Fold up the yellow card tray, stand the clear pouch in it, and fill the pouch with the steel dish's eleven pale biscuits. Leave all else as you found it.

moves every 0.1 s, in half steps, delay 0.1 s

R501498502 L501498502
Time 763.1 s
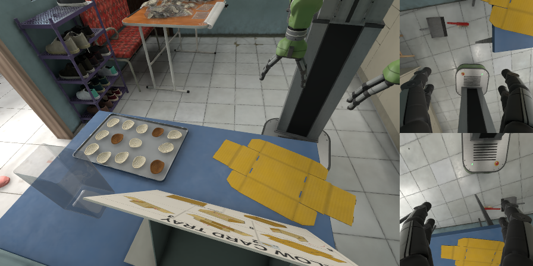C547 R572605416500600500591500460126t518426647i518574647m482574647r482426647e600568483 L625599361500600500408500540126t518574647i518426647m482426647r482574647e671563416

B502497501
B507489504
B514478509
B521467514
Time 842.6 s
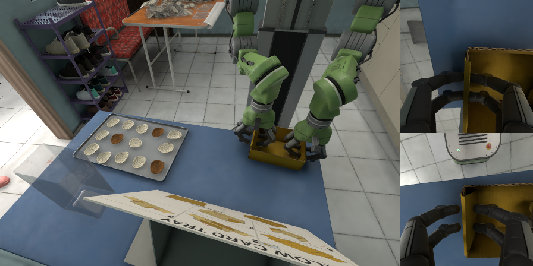C547 R538629362500600499594500466020t518482630i518519630m482519630r482482630e536586437 L575636349500600499405500532003t518509626i518490627m482490627r482509626e619577412

R490448503
R477478508e496478505 Le501508502
R476504506
R488520502
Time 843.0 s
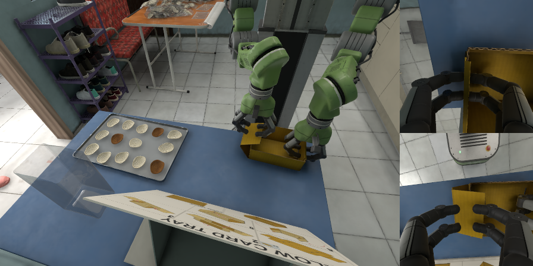C547 R535620363500600500594500466020t518482630i518518630m482518630r482482630e535581436 L575636349500600499405500532003t518509626i518490627m482490627r482509626e619577412

R496524500
R500522500
R500520500
Ri500501502m500501502
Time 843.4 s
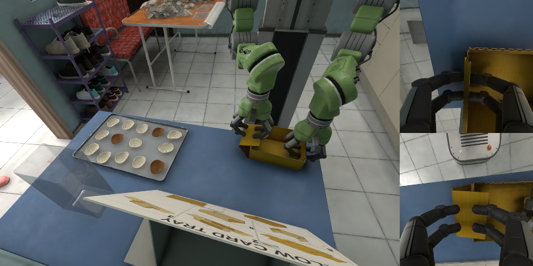C547 R535624363500600499594499466019t518482630i518517628m482517629r482482630e535582437 L575636349500600499405500532003t518509626i518490627m482490627r482509626e619577412

R496506502
R496488502i500503504m500502504
R507482496i500502504
R522484490i500501501
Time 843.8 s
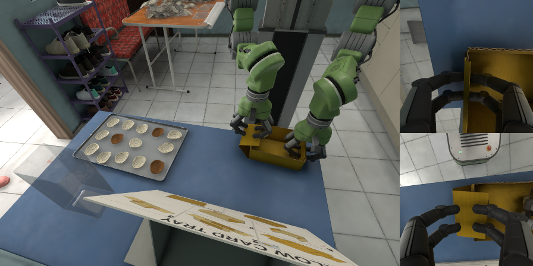C547 R534622364500600500594500466020t518482630i518518631m482518631r482482630e535582437 L575636349500600499405500532003t518509626i518490627m482490627r482509626e619578412

R525510491i500499499m500500499
R512544493
R502548499
R495536503m500501502
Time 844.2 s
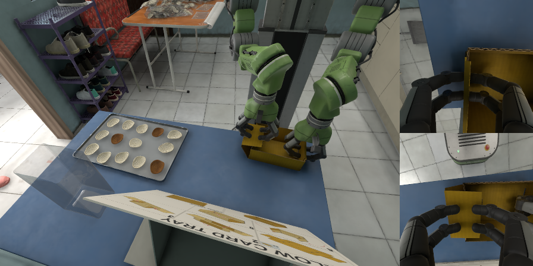C547 R539624361500600499594499466017t518483629i518517628m482517628r482483629e536582436 L575636349500600499405500532002t518509626i518490627m482490627r482509626e619577412

Ri500502503r500500501
R494532506t500501501i500498502m500498501r500503500
Rt500503500i500495500m500495499r500506498
Ri500494500m500494499r500507498 L500516504t501498500i500511495m500511495r500490497
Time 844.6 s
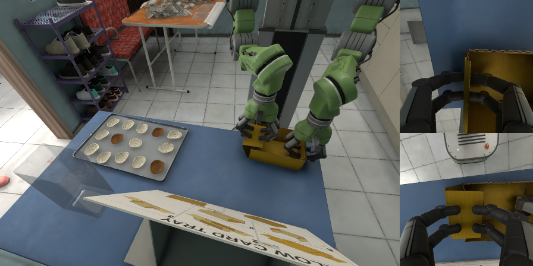C547 R539624361500600498594499466017t518484628i518517627m482517628r482484628e536583436 L575636349500600499405500532002t518509626i518490627m482490627r482509626e619577411

Rr500505499 L502510504t501500501i500508497m500508497r500493499
Ri500498502m500498501r500502501 L500508504t500501501i500505498m500506498r500495499
Rt500499503i500500503m500500502r500499502 Lt500502501i500503499m500504499r500497500
Rt500498504i500502504m500502503r500497503 Li500502500m500502500r500498500
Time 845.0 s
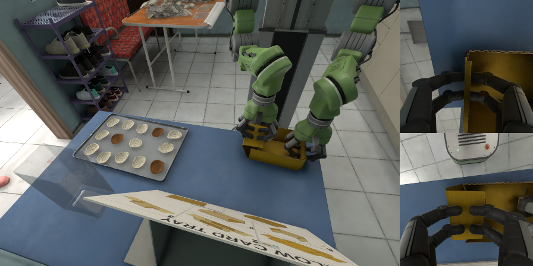C547 R539625361500600499594499466009t518487626i518512625m482512626r482489626e536583436 L575635349500600499405500532003t518510627i518491628m482491628r482509627e619577411

Rt500497504i500503504m500503504r500496503 Lt500502501i500501500m500501500r500499500
Lt500502502i500500501m500501501r500500501
Ri500504505m500504504r500495504 Lm500500501
Rt500496504 Lt500502501i500500501r500500501
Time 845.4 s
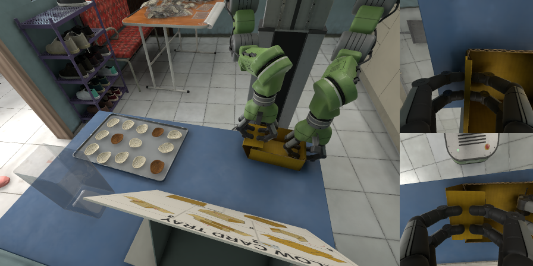C547 R539625361500600499594499466009t518487626i518512625m482512626r482489626e536583436 L575636349500600500405500532006t518512629i518490628m482490628r482510628e619578412

Ri500505505r500494504
Rm500505504 Li500499500
hold
Rt500496505 Lm500500501r500500501
R499502498500500500500 L499500498m500500501
Lt500498500i500503500m500502500r500498500
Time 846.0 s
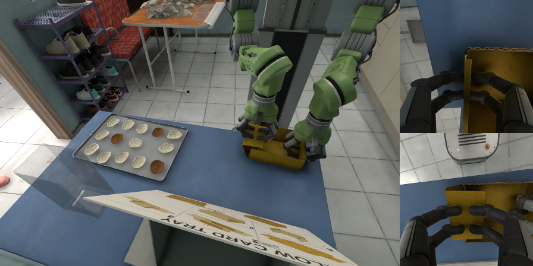C547 R539625361500600499594499466009t518486626i518512625m482512626r482489626e536583436 L575636349500600500405500533009t518514629i518489629m482490629r482510629e619578412

Rm500504503
Lm500503499
hold
hold
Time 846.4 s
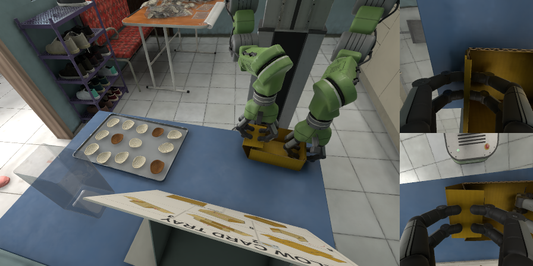C547 R539624361500600499594499466013t518485629i518514628m482515628r482485629e536583436 L575636349500600500405500533006t519512629i518490629m482490630r482510630e619578412

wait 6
L498502501
hold
L499502503
hold
hold
L498502501500498500500
hold
L499502503500500500500
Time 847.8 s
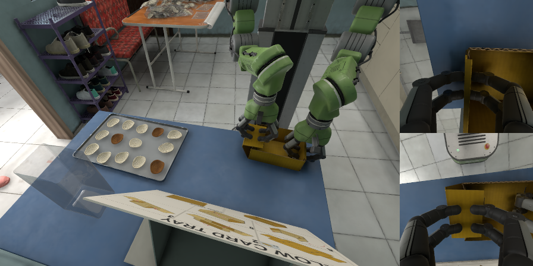C547 R539624361500600499594499466013t518485629i518514628m482515628r482485629e536583436 L575636349500600500405500532006t519512629i518490629m482490630r482510629e619578412

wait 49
Lt500501501i500501500m500501500r500499500
Lt500503501i500496500m500497500r500503500
Lt500506501i500492501m500492501r500508501
Lt500506501i500491501m500492501r500509501
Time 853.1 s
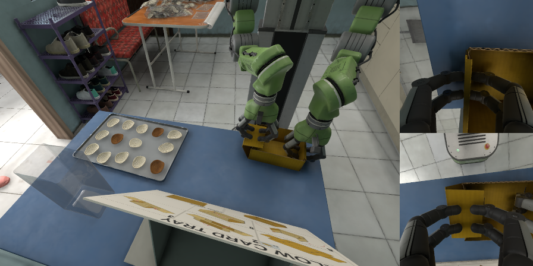C547 R539624361500600499594499466013t518485629i518514628m482515628r482485629e536583435 L575637349500600500405500532009t519514630i518489629m482489630r482511630e619578412

Lm500493501r500508501
Lm500497500r500504500
Lr500501500
hold
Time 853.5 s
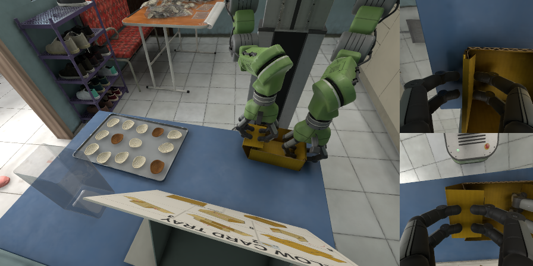C547 R539624361500600499594499466013t518485629i518514628m482515628r482485629e536583435 L575637349500600500405500532022t519519631i518481631m482481631r482520630e619578412

L500482500
L499448498500502500500
L499422498
L497412499500498500500
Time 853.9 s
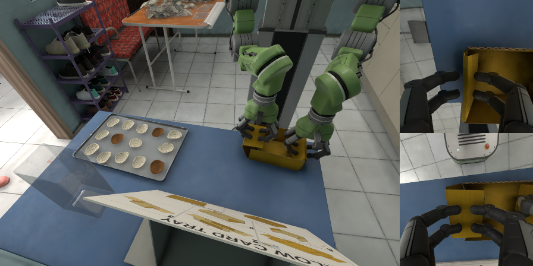C547 R539624361500600499594499466013t518485629i518514628m482515628r482485629e536583436 L575630349500600500406500533023t519519631i518481631m482481630r482519630e619576412

L496430502500486500500
L495460503502474499500
L495486503502464499500
L494494501502462499500
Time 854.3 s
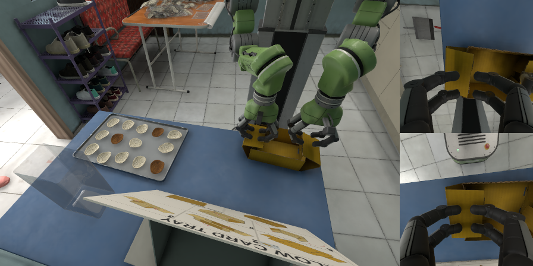C547 R539624361500600499594499466013t518485629i518514628m482515628r482485629e536583435 L574618349500600500402500520022t519519631i518481631m482481630r482519630e618572411

L495494503500462500500
L495494503500462500500
L495494503500462500500
L493494504500462500500
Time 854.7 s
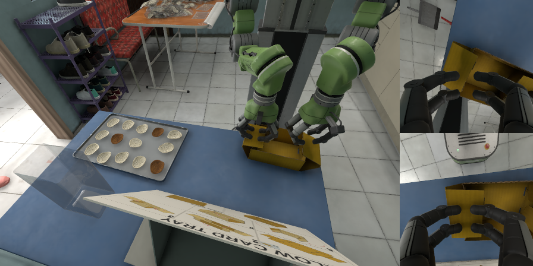C547 R539624361500600499594499466013t518485629i518514628m482515628r482485629e536583436 L573617350500600500400500492022t519519631i518481631m482481630r482519630e617572410

L493494504500462500500
L495494503500462500500
L495494503500462500500
L495494503500462500500
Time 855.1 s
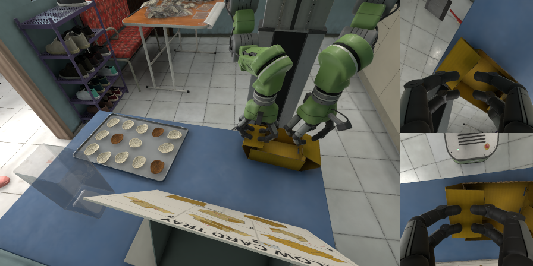C547 R539624361500600499594499466013t518485629i518514628m482515628r482485629e536583435 L571616350500600500406500465022t519519631i518481631m482481630r482519630e617573409

L493494504500462500500
L493494504500462500500
L493494504500462500500
L495496503500462500500
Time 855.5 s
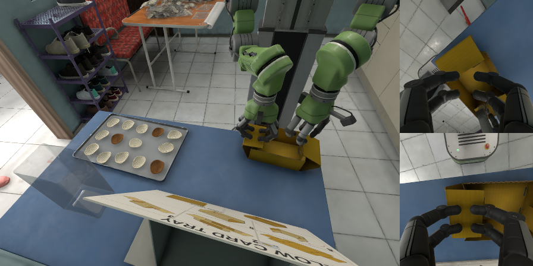C547 R539624361500600499594499466013t518485629i518514628m482515628r482485629e536583435 L570615351500600499420500440022t519519631i518481631m482481630r482519630e616574409

L493496504502462499500
L493494504502462499500
L495494503500462500500e496494497
L495494503500462500500
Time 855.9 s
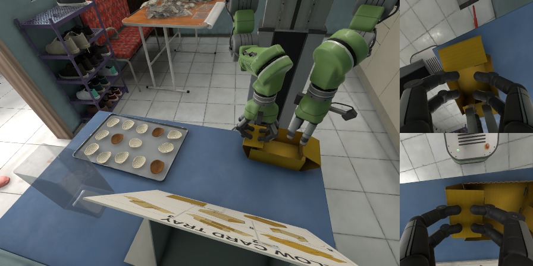C547 R539624361500600499594499466013t518485629i518514628m482515628r482485629e536583435 L569614351500600500440500420022t519519631i518481631m482481630r482519630e615574408

Re499504503 L495494503500462500500e498490501
L495494503500464500500
L495496503500472500500
L496498502500486500500
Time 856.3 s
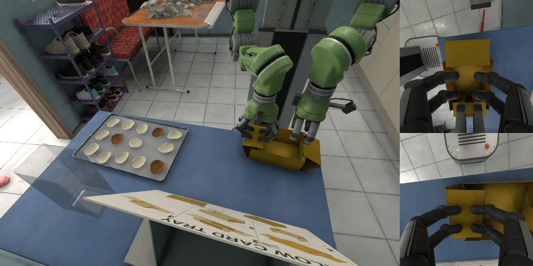C547 R539624361500600499594499466013t518485629i518514628m482515629r482485629e536583435 L567613352500600500463500407022t519519631i518481631m482481630r482519630e614572408

L499500503500496500500
L501500502
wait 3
L500500500
hold
L502500499
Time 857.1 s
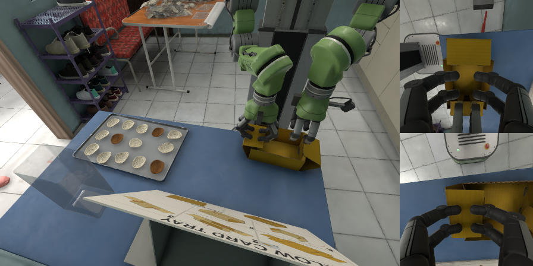C547 R539624361500600499594499466013t518485629i518514628m482515629r482485629e536583435 L567613352500600500467500406022t519519631i518481631m482481630r482519630e614573408

hold
hold
hold
Lt500511506i500490507m500489507r500510507
Lt500537512i500463514m500462514r500537514
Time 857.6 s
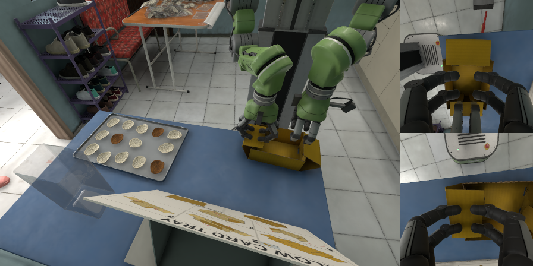C547 R539624361500600499594499466013t518485629i518514628m482515629r482485629e536583435 L567613351500600500467500406023t519520631i518481631m482481631r482520631e614573408

Lt500560506i500434506m500434506r500566506
Lt500567489i500432491m500432491r500568491
hold
Li500478487m500478487r500522487
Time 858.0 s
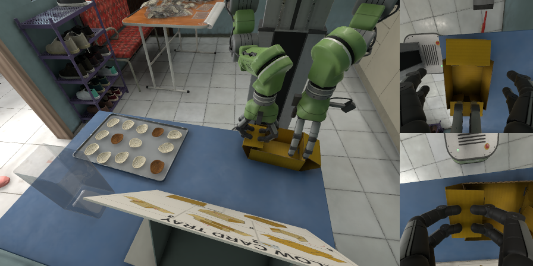C547 R539624361500600499594499466013t518485629i518514628m482515629r482485629e536583435 L567613351500600500467500406126t519590635i518411638m482411637r482589637e614573408

Lt500506496
hold
L498506501t500501499
L496542497
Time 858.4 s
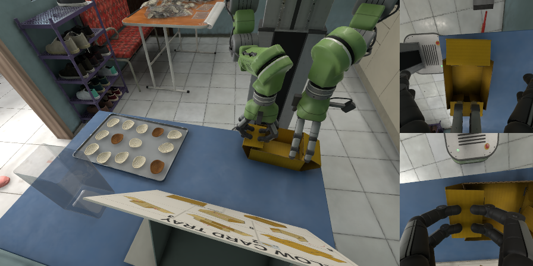C547 R539624361500600499594499466013t518485629i518514628m482515629r482485629e536583435 L567613351500600500467500406126t519601628i518400630m482399630r482601629e614573408

L495576496500502500500
L496580497
L499564498
L500536500
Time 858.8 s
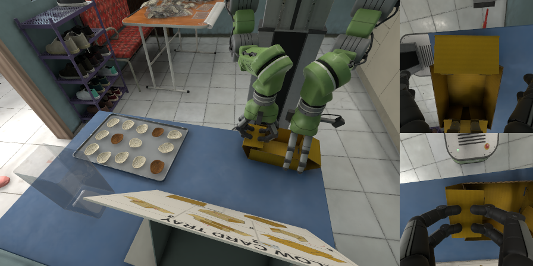C547 R539624361500600499594499466013t518485629i518514628m482515629r482485629e536583436 L566627351501600501466501406126t519601627i518399630m482399630r482601629e614578408

hold
hold
hold
L500502500t500497502i500503502m500503502r500497502
Lt500495504i500506503m500506503r500494503
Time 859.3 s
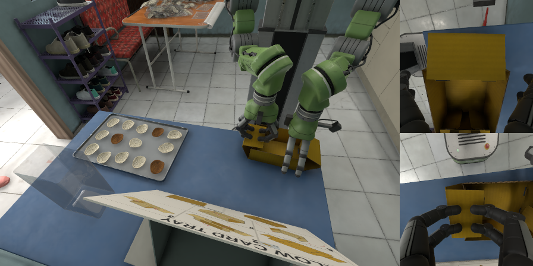C547 R539624361500600499594499466013t518485629i518514628m482515629r482485629e536583436 L566630351500600500466500406126t519601627i518399630m482399630r482601629e615580409

Lt500495504i500506503m500506503r500494503
Lt500495504i500506503m500506503r500494503
Lt500495505i500505504m500505504r500495504
L501498502t500495504i500506504m500506504r500494504
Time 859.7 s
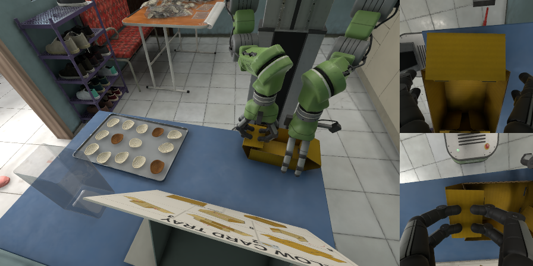C547 R539624361500600499594499466013t518485629i518514628m482515629r482485629e536583436 L566630350500600500466500406126t519596631i518407634m482407634r482593634e615580409

L501496502t500495504i500505504m500505504
L500496500t500494504i500506504m500506504r500494504
L500496500m500505503
Lt500496503i500505503m500505503r500496503
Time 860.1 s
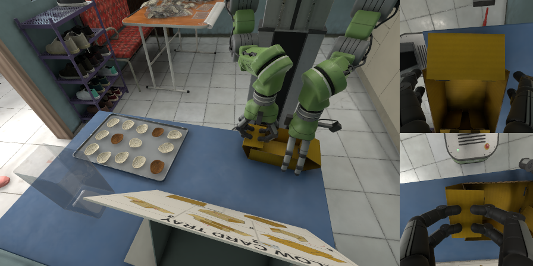C547 R539624361500600499594499466013t518485629i518514628m482515629r482485629e536583436 L566629350500600500466500406126t519589637i518413639m482413639r482587638e615580409

Lt500497503i500505503m500504503r500496503
L499496503t500496503i500504503m500503503r500496503
Lt500495503i500504503m500504503r500495503
L500496500t500495503i500504502m500506503r500494503
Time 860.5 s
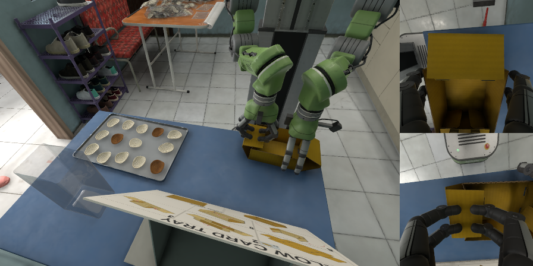C547 R539624361500600499594499466013t518485629i518514628m482515629r482485629e536583436 L566629350500600500466500406126t519584641i518419642m482418642r482582642e615580409

Lt500496503i500505503m500507504r500494503
L500496500t500497502i500505503m500506503
Lt500496502i500504502m500505502r500497502
Lt500496502i500506501m500501500r500497501
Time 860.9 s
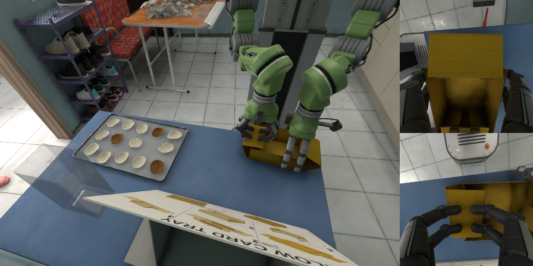C547 R539624361500600499594499466013t518485629i518514628m482515629r482485629e536583435 L566628350500600500466500406126t519579644i518423645m482424646r482576645e615580408

L501498502t500496502i500506501m500499499r500496501
L501496502t500496501i500499500r500496501
Lt500495500r500494500
L500498500t500496500
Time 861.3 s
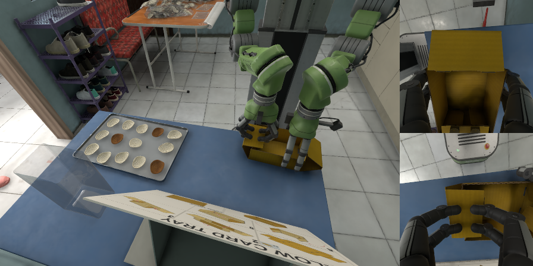C547 R539624361500600499594499466013t518485629i518514628m482515629r482485629e536583435 L566628350500600500466500406126t519573647i518428646m482425646r482572647e615580409

Lt500496500i500499500r500495500
Lt500496500m500498499r500495500
Lr500495500
Lt500497500r500501500
Lm500498499r500501500
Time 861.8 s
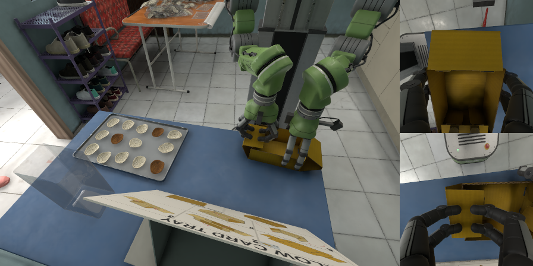C547 R539624361500600499594499466013t518485629i518514628m482515629r482485629e536583435 L566628350500600500466500406125t519565647i518425646m482423645r482565646e614580408

Lt500498500
hold
Lt500501501i500505502m500502501r500495501
R500500500 Lt500497502i500511504m500509504r500489503
Lt500492502i500517505m500516505r500483503
Lt500491502i500517505m500515505r500483503
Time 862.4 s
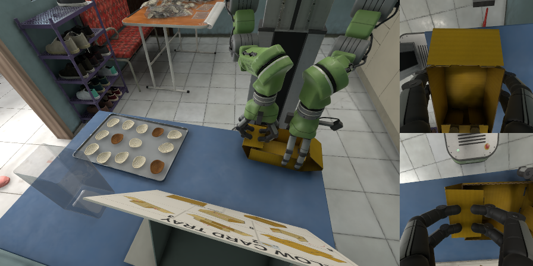C547 R539624360500600499594500466015t518484630i518515629m482516629r482484630e536583435 L566628350500600500466500406118t519563648i518429648m482427646r482562647e614580408

Ri500502501 Lt500493500i500515503m500511503r500484501
R501498502 Lt500495500i500512502m500507502
Li500510501r500487500
hold
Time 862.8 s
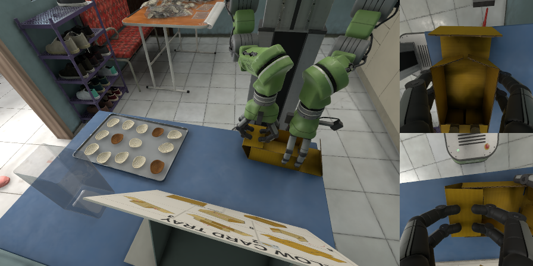C547 R539624360500600499594500466017t518483630i518516630m482517630r482483630e536582435 L566628350500600500466500406103t519557648i518438650m482438650r482556648e614579408

Li500509502
hold
R499504503t500498501i500502501m500502501r500498501
R498508505t500492501i500508501m500508501r500492501
R498508505t500487502i500514501m500513501r500487501 Lm500504501
Rt500486501i500514501m500514500r500486500
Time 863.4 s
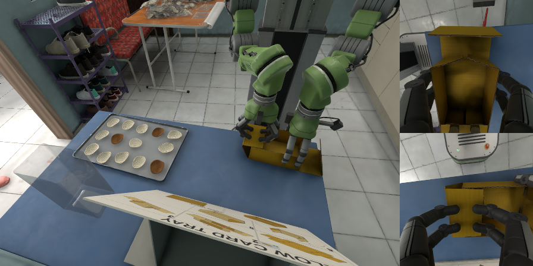C547 R539624360500600498594499466023t518480630i518519629m482520630r482480630e536583435 L566628350500600500466500406103t519557648i518438650m482438650r482556648e614579408

Rt500487501i500513501m500512500r500488500
Rt500489502i500511502m500510501r500490501
Rt500492502i500510502
Rm500506501r500494501
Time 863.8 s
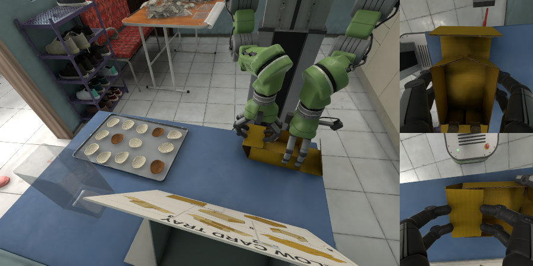C547 R538624361500600499594499466048t518467630i518531629m482532630r482468630e536583435 L566628350500600500466500406103t519557648i518438650m482438650r482556648e614579408

R500504504t500496502m500504501r500496501
R500496504
R490480507500500496500t500498502m500501502r500501501
R477458512497500490500t500502500i500503502m500497500r500504500
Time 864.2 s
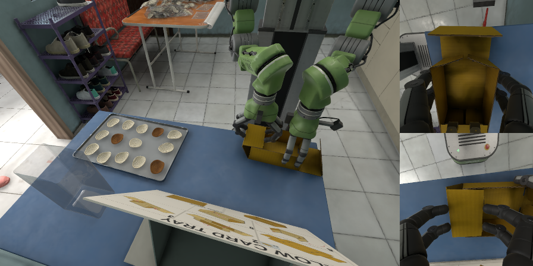C547 R538623361501600499594499466057t519463632i518536631m482537631r482464631e536582436 L566628350500600500466500406103t519557648i518437650m482437649r482556648e614579408

R473458512492500481500t500504499i500497500m500496500
R476478510489500472500t500504499i500495500
R481496508488500465500i500495499m500498500
R481502508487500464500r500501500
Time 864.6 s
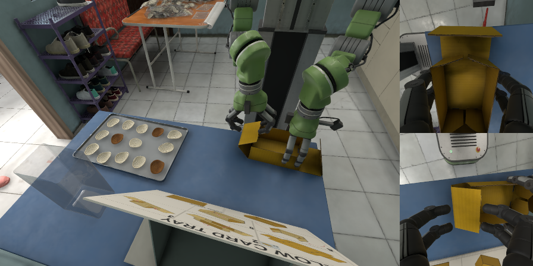C547 R534617363517598493593482467051t518467631i518534631m482533631r482467631e533582438 L566628350500600500466500406103t519557648i518437650m482437649r482556648e614579408

R481504508487500464500 Lr500487501
R481504508487500464500 L501500502
R483506507487500464500
R484506508487500464500
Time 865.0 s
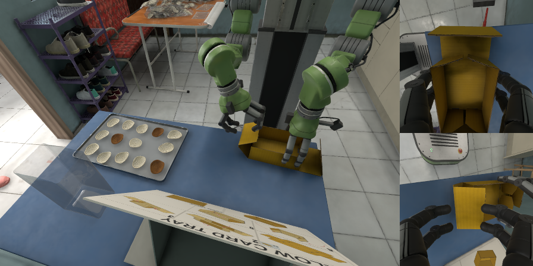C547 R530618364542589484584455470049t518468631i518532631m482533631r482468631e531585442 L566628350500600500466500406103t519557648i518437650m482437649r482556648e615579408

R486512508488500465500e490518503 Le500498500
R491516505492500472500 Lm500504501
R496512502495500482500
R499502503
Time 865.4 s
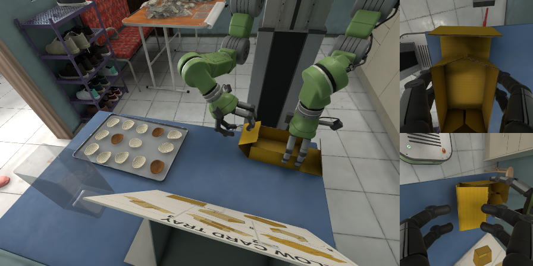C547 R528620365561576479572435474049t518468631i518532631m482533631r482468631e529588443 L566628350500600500466500406103t519557648i518437650m482437649r482556648e615579409

hold
hold
hold
hold
R510520497504500512500
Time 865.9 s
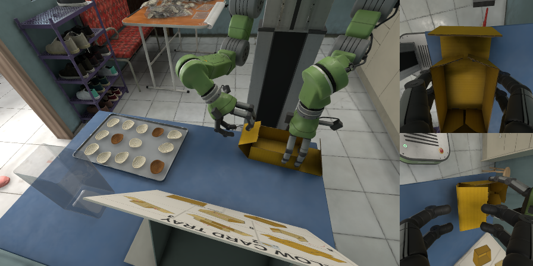C547 R528620365562575478571434474049t518468631i518532631m482533631r482468631e529589443 L566628350500600500466500406103t519557648i518437650m482437649r482556648e615579409

R521540493507500521500
R531532490507500521500
R535510488504502516500
R536498490504502512500
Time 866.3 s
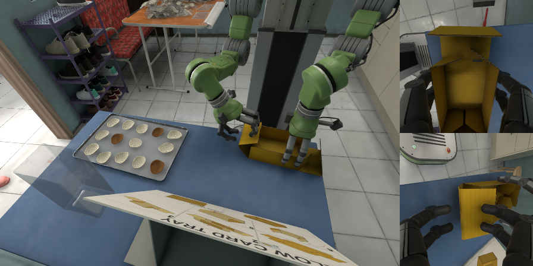C547 R531626363554582481577443472049t518468631i518532631m482532631r482468631e530590443 L566628350500600500466500406103t519557648i518437650m482437649r482556648e615579409

R534494491504500512500
R531496490507500521500
R527500490511500528500
R525500491511500533500
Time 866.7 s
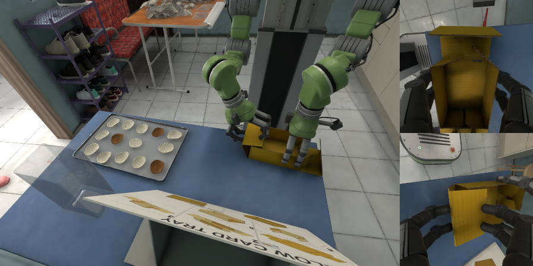C547 R538626361544588484583453469049t518468631i518532631m482532631r482468631e532590443 L566628350500600500466500406103t519557648i518437650m482437649r482556648e615579409

R523500492512500535500 Lm500503501
R516500496512500535500
R509498500513500534500
R504496500513500534500 Lm500504501
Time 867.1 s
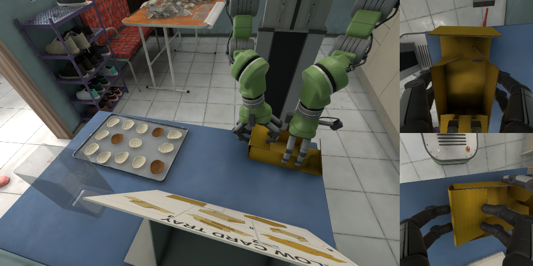C547 R542626360521597492592478466049t518468631i518532631m482532631r482468631e534588438 L566628350500600500466500406103t519556648i518437650m482437649r482556648e615579409

R503498501512500532500
R503498501507500521500
hold
Rt500501500
